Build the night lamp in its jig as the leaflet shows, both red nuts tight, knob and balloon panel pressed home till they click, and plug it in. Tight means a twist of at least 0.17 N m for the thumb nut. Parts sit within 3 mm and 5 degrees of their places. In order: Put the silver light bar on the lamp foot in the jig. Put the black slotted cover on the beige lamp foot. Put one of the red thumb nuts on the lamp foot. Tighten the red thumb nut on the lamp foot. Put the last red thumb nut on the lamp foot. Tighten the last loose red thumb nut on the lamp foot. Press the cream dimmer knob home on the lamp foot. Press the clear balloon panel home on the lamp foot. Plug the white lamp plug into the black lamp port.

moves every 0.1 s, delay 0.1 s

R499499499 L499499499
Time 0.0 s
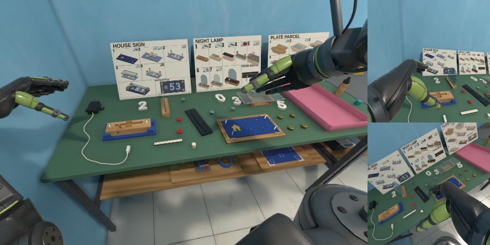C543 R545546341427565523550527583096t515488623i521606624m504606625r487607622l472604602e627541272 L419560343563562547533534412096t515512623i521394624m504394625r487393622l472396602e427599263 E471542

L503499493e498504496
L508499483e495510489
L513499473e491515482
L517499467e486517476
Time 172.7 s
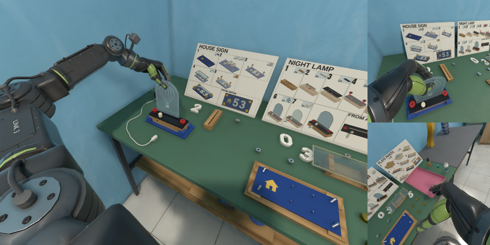C542 R624546232494565576595527484096t515488623i521606624m504606625r487607622l472604602e592542131 L484576396553579469449500414000t516461624i524447625m508448625r490457556l478459551e411552325 E539541

hold
hold
hold
L502499500
hold
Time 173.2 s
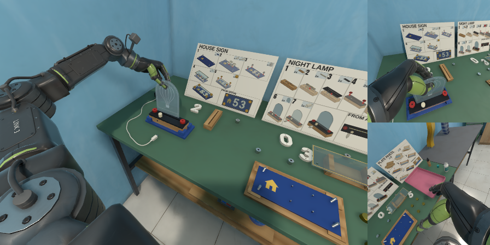C542 R624546232494565576595527484096t515488623i521606624m504606625r487607622l472604602e592542131 L484576396553579469449500414000t516461624i524447625m508448625r490457556l478459551e411552325 E539541

L502499500
hold
hold
L501500499502501500500
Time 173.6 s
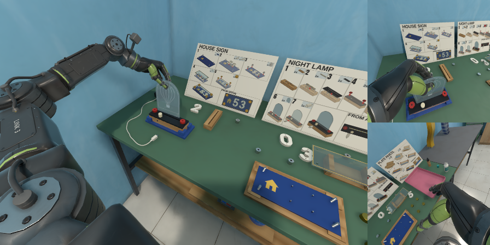C542 R624546232494565576595527484096t515488623i521606624m504606625r487607622l472604602e592542131 L485576396553579469449500414000t516461624i524447625m508448625r490457556l478459551e412552325 E539541

L502501498504502501500
L502502498505502501500
L502503499505501500500
L502506499503501500500
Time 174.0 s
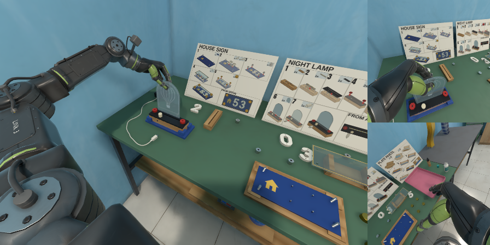C542 R624546232494565576595527484096t515488623i521606624m504606625r487607622l472604602e592542131 L485577396552581472447504415000t516461624i524447625m508448625r490457556l478459551e411552324 E539541

L501508499
L500505500
Lt503480491i497507496m497512493
L501499500
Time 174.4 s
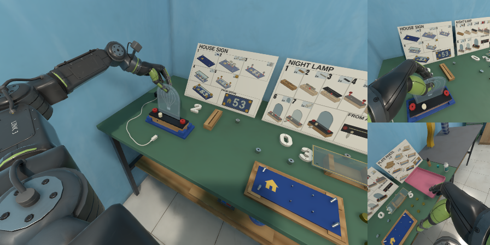C542 R624546232494565576595527484096t515488623i521606624m504606625r487607622l472604602e592542131 L485580395551581473446506416000t516461624i524447625m508448625r490457556l478459551e410552324 E539541

hold
Li498510496m501509495
L501500500501500500500
L501501500501501500500
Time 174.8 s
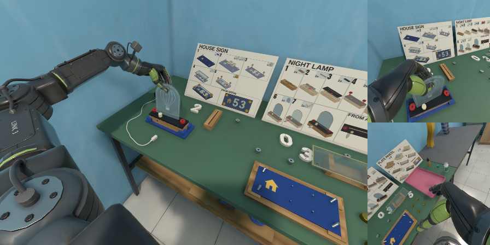C542 R624546232494565576595527484096t515488623i521606624m504606625r487607622l472604602e592542131 L485580395551581473447506416000t516461624i523446625m504449625r490457556l478459551e410552324 E539541

L501501500t501481492
L501501500501501500500
L501502500501501500500
L501503500
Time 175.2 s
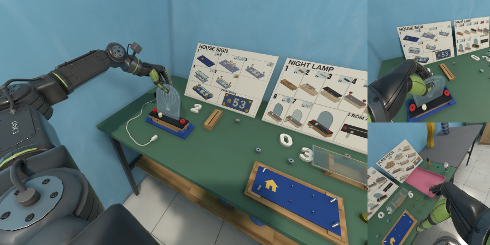C542 R624546232494565576595527484096t515488623i521606624m504606625r487607622l472604602e592542131 L485581395551582474445508417000t516461624i523446625m506449625r490457556l478459551e410552324 E539541

L502502499
L503501499
L502501500
L500502500499500499500
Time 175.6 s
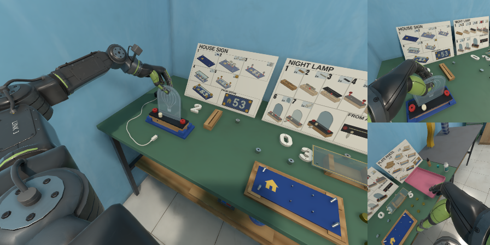C542 R624546232494565576595527484096t515488623i521606624m504606625r487607622l472604602e592542131 L486582395551582474445508417000t516461624i523446625m506449625r490457556l478459551e410552324 E539541

L499502501
L498502502499500499500
L498503502499500499500t500481493m499510495
L498503502499500499500
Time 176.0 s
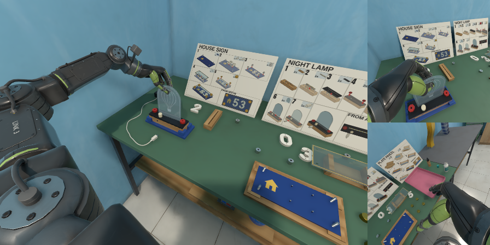C542 R624546232494565576595527484096t515488623i521606624m504606625r487607622l472604602e592542131 L486582396553581473445508417000t517461624i523446625m506449625r490457556l478459551e410553324 E539541

hold
hold
hold
L500499500t499481492m501509495
L500496500
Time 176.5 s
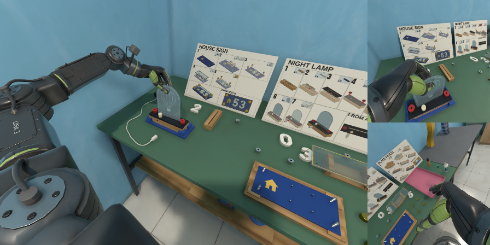C542 R624546232494565576595527484096t515488623i521606624m504606625r487607622l472604602e592542132 L485582396554580472445508417000t516461624i523446625m504449625r490457556l478459551e410553324 E539541

L501495500501500501500
L502495500501500502500
L502496499501500502500
L503497499501500502500
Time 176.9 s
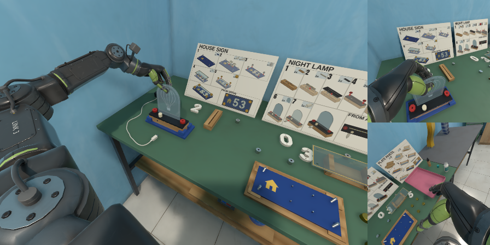C542 R624546232494565576595527484096t515488623i521606624m504606625r487607622l472604602e592542131 L485580396552581473445508417000t516461624i523446625m506448625r490457556l478459551e410552324 E539541

hold
L501498500
hold
hold
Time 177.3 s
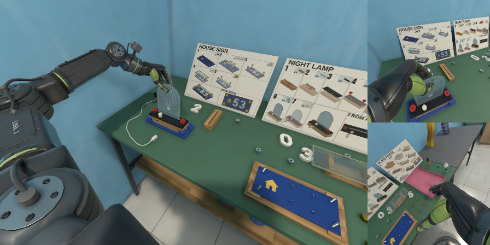C542 R624546232494565576595527484096t515488623i521606624m504606625r487607622l472604602e592542131 L486580396551582474445507417000t516461624i523446625m506448625r490457556l478459551e410552324 E539541

L500500500501500500500
L500500499501501500500
L501500499501502500500
hold
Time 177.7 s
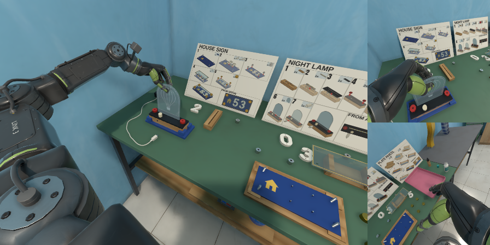C542 R624546232494565576595527484096t515488623i521606624m504606625r487607622l472604602e592542131 L485580395551582474444508418000t516461624i523446625m506448625r490457556l478459551e410552324 E539541

L501500500501501499500
L501500500502501499500t498481492i498509497m499510494
L500501500
L500503499
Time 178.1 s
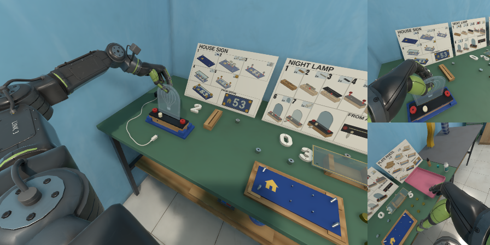C542 R624546232494565576595527484096t515488623i521606624m504606625r487607622l472604602e592542131 L486580395551582475443511419000t515461624i523446625m505448625r490457556l478459551e410552324 E539541

L501503499
L503502499
L502501499
L500501500500501499500
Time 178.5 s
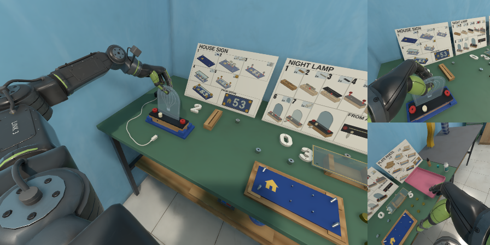C542 R624546232494565576595527484096t515488623i521606624m504606625r487607622l472604602e592542131 L486582395551582475443511419000t515461624i523446625m504448625r490457556l478459551e410553323 E539541

L499500501499500498500
L499500501
L498500501499500499500
L498500501
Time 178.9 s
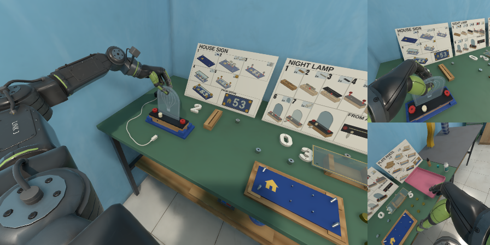C542 R624546232494565576595527484096t515488623i521606624m504606625r487607622l472604602e592542131 L485582395553581474443511419000t515461624i523446625m504448625r490457556l478459551e410553323 E539541

L500500501500500499500
hold
hold
hold
L500498500499500500500
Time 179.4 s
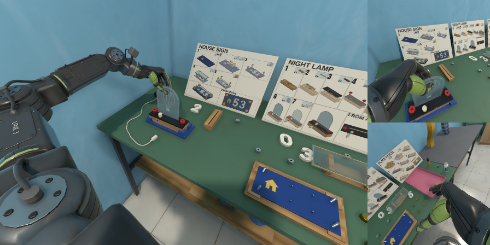C542 R624546232494565576595527484096t515488623i521606624m504606625r487607622l472604602e592542131 L485582396554580474443512419000t515461624i523446625m504448625r490457556l478459551e410553323 E539541

L501497500499500499500
L502497499
L503498498
L504498498
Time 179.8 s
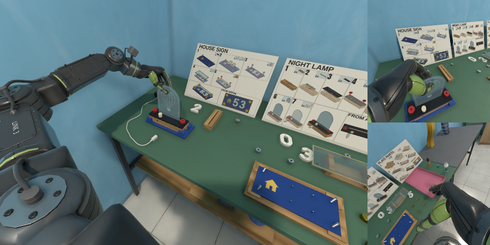C542 R624546232494565576595527484096t515488623i521606624m504606625r487607622l472604602e592542131 L485582395554579473443511419000t515461624i523446625m504448625r490457556l478459551e410553323 E539541

L504499498500500499500
hold
hold
Lt498482492i498510496m501510495
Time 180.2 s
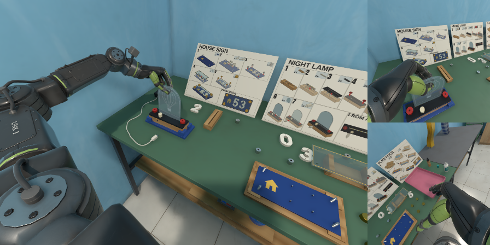C542 R624546232494565576595527484096t515488623i521606624m504606625r487607622l472604602e592542131 L486582395555579473443512419000t515461624i523446625m504448625r490457556l478459551e409553323 E539541

hold
hold
L500499501499500500500
L499500501499500499500
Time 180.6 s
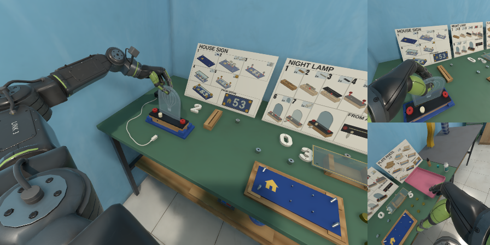C542 R624546232494565576595527484096t515488623i521606624m504606625r487607622l472604602e592542131 L486582395555579473443512419000t514461624i523446625m506448625r490457556l478459551e410553323 E539541

L499501501499500498500
L498501501499500498500
L498502501499500499500
L499502502499500499500
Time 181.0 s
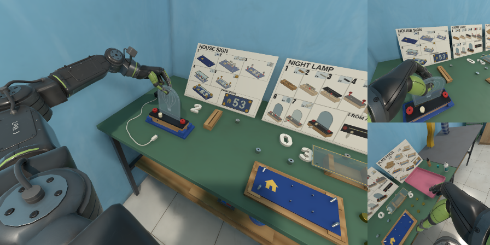C542 R624546232494565576595527484096t515488623i521606624m504606625r487607622l472604602e592542131 L485582395557577472444512418000t515461624i523446625m506448625r490457556l478459551e410553323 E539541

L499503502498500498500
L499503501
hold
L500503501
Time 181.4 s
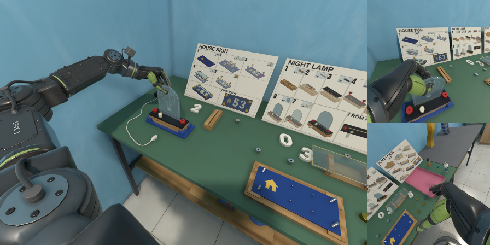C542 R624546232494565576595527485096t515488623i521606624m504606625r487607622l472604602e592542131 L485582396559575471444512418000t515461624i523446625m506448625r490457556l478459551e410553324 E539541

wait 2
L501502500
L502500500500499501500
L502499500500499502500
L503499499500499502500
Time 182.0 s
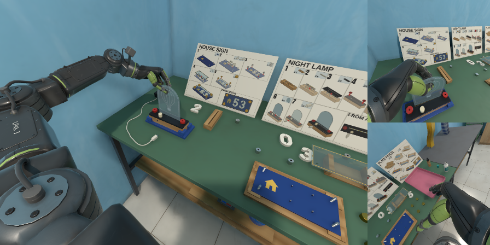C542 R624546232494565576595527484096t515488623i521606624m504606625r487607622l472604602e592542131 L485582396559576471445512418000t515461624i523446625m506448625r490457556l478459551e410553323 E539541

L503499499500499501500
L501499499500498501500
hold
L501499499500498500500
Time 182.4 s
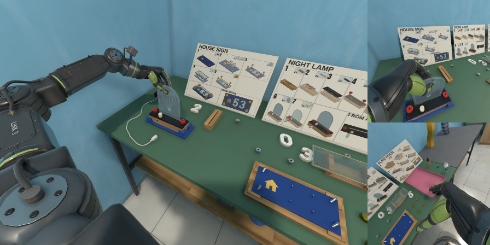C542 R624546232494565576595527484096t515488623i521606624m504606625r487607622l472604602e592542131 L485581395557577473446510416000t514461624i523447625m506448625r490457556l478459551e409553323 E539541

L501499499
L501499499500499501500
L503500498
L503500498501500501500
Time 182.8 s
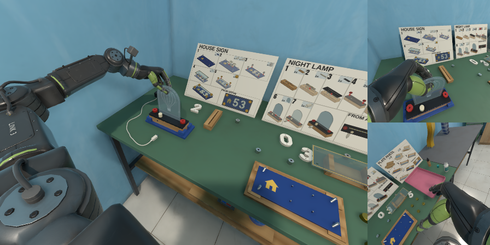C542 R624546232494565576595527484096t515488623i521606624m504606625r487607622l472604602e592542131 L485581395558577474448510415000t514461624i523447625m506448625r490457556l478459551e408553322 E539541

L502500499
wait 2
L501500500
L501501501
L501501501499499500500
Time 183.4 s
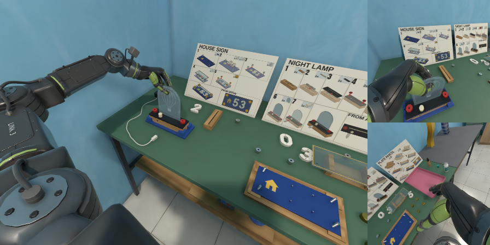C542 R624546232494565576595527484096t515488623i521606624m504606625r487607622l472604602e592542131 L486582395557578474448511416000t514461624i523447625m506448625r490457556l478459551e408553322 E539541

L500501501
L499500501499500499500
L499500501
L499500501499500499500
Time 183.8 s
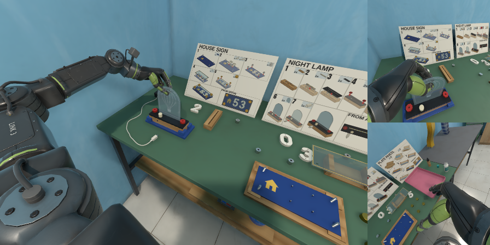C542 R624546232494565576595527484096t515488623i521606624m504606625r487607622l472604602e592542131 L486583395558577474448510415000t514461624i523447625m506448625r490457556l478459551e408553322 E539541

L499500501499500499500
L499500501499500498500
L499500501
hold
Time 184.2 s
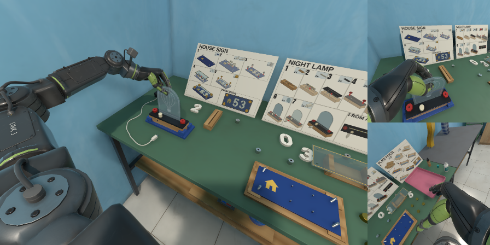C542 R624546232494565576595527484096t515488623i521606624m504606625r487607622l472604602e592542131 L485583395559576473448510415000t514461624i523447625m506448625r490457556l478459551e409553322 E539541

L501499500499500500500
hold
L501499500
Lt500478490i499511495m499512493
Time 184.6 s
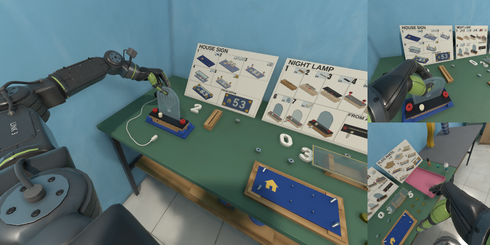C542 R624546232494565576595527484096t515488623i521606624m504606625r487607622l472604602e592542131 L485583396560575472448509415000t514461624i523447625m506448625r490457556l478459551e409553322 E539541

L501502499t502469485i497515493m498516491
L501505499t502468484m498517490
L501505500t502467483
L500507500i498516492m497518489
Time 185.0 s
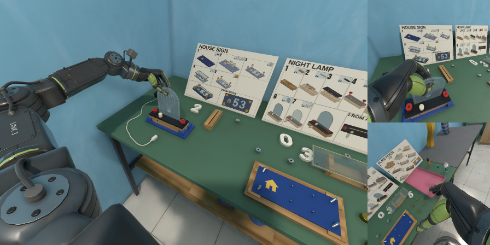C542 R624546232494565576595527484096t515488623i521606624m504606625r487607622l472604602e592542131 L485584396560575472448510415000t515460624i522447625m507448625r490457556l478459551e409553322 E539541

L500510500
L500512500
L501514500t501469484i496515493m498517490
L501516500499500502500
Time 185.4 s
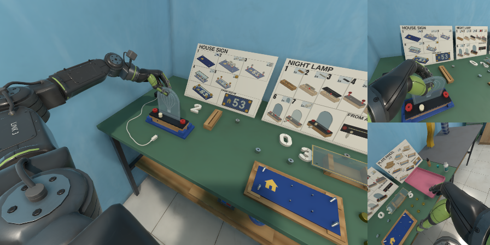C542 R624546232494565576595527485096t515488623i521606624m504606625r487607622l472604602e592542132 L485584396561575473449511415000t516460624i525447625m506448625r490457556l478459551e409553323 E539541

L501518500t504467482i494516492
L501519499
L501520499
hold
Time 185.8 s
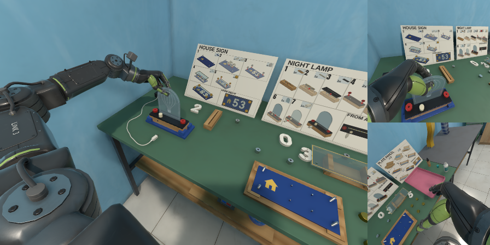C541 R624546233494565576595527485096t515488623i521606624m504606625r487607622l472604602e592542133 L485585397561575474449511414000t518459623i519446625m507447625r490457556l478459551e409553324 E539541

hold
L501514500
L501510500
L501506500498500502500
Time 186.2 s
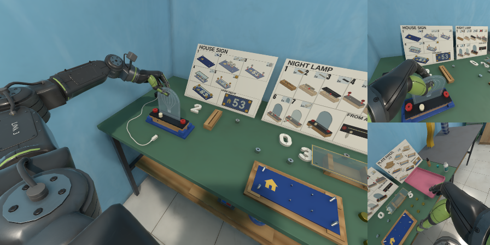C541 R624546233494565576595527484096t515488623i521606624m504606625r487607622l472604602e592542133 L485585397561575473449511415000t518459623i518446625m507447625r490457556l478459551e409553324 E539541

L501503500
L501499499
L501496499
L501495500
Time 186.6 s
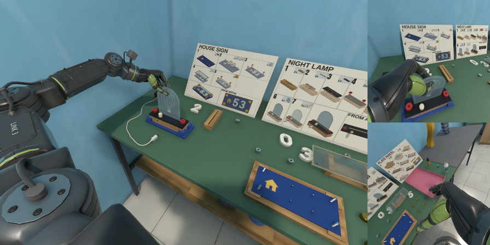C542 R624546232494565576595527484096t515488623i521606624m504606625r487607622l472604602e592542131 L485584396560575472449509415000t517459623i518446625m507447625r490457556l478459551e409553322 E539541

hold
hold
hold
hold
hold
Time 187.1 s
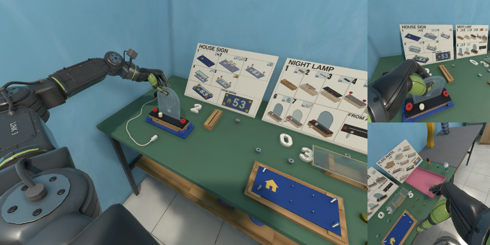C542 R624546232494565576595527484096t515488623i521606624m504606625r487607622l472604602e592542131 L485584396560575472449509415000t517459623i518446625m507447625r490457556l478459551e409553322 E539541

L501500499
L501502499t503475488i503514494m498514492
L500502499t501491497i501505498m499505498
Lt500501500i499499500m500499500
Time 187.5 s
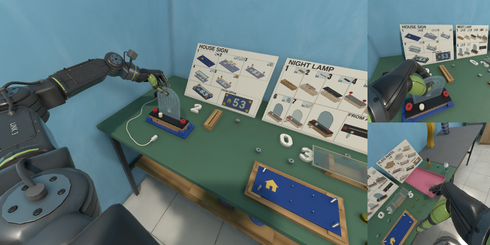C542 R624546232494565576595527484096t515488623i521606624m504606625r487607622l472604602e592542131 L485585396560575473449509415000t518459623i521446625m508447625r490457556l478459551e409553322 E539541

Lt499503500i496497500m499497500
Lt499505500i497496500m500495500
Lt499512500i500490500m500488499r500502504l500500503
L501500500t498511501i502491500m500490500l500501503
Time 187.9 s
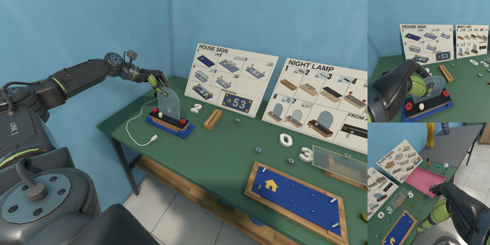C542 R624546232494565576595527484096t515488623i521606624m504606625r487607622l472604602e592542131 L485585395560575472449509415005t517463623i518443625m507443625r490457556l478459551e408553322 E539541

Li504493500r500502507l501502506
Li503497500l500501504
Li503498500r500501504l500500503
Li502499500r500500504l500500502
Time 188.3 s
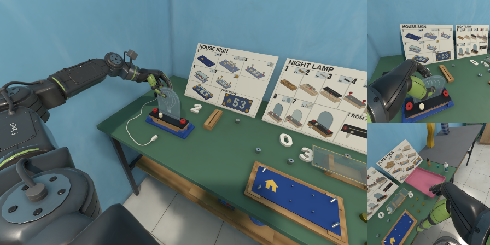C542 R624546232494565576595527484096t515488623i521606624m504606625r487607622l472604602e592542131 L485584396560575472449509414024t515473624i522434625m507434625r490459562l478460557e409553322 E539541

Lr500500505
L502501500i501500500r500500506
Lr500500506l500500501
hold
L502500500
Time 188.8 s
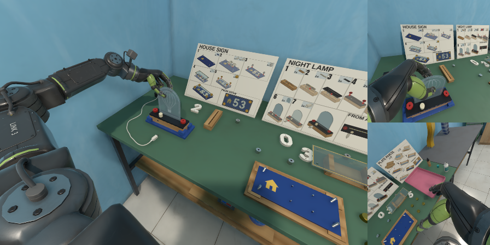C542 R624546232494565576595527484096t515488623i521606624m504606625r487607622l472604602e592542131 L484584396560575473449509414024t515473624i523434625m507434625r490460567l478460558e409553322 E539541

L498494502l501501501
L492485505t500501500i500499500m500499500
L485475508r500500498
L481469508501501501500r500500498
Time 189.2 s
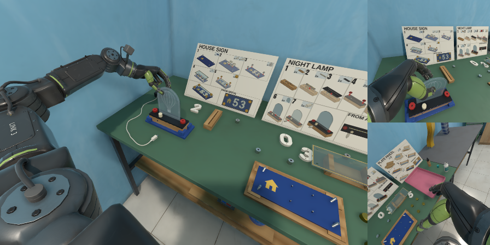C542 R624546232494565576595527484096t515488623i521606624m504606625r487607622l472604602e592542131 L481580397560575472449509414025t515473624i523433625m507433625r490460570l479461560e408553322 E539541

L483469501502506503500
L488473492503511505500r500500498
L493479485504514506500
L497485482505516507500
